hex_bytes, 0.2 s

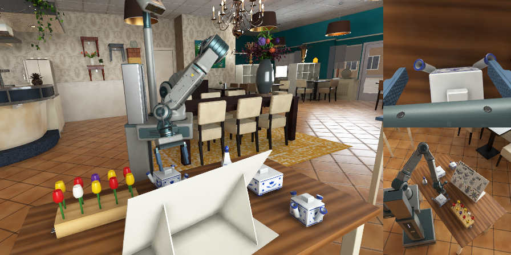R -87 364 824, 18 94 -29, -84 -1 -54, 110. Base. Camera 487, -1 24 97, 100 4 0

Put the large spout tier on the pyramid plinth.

7CF8077F6800800800000800800800
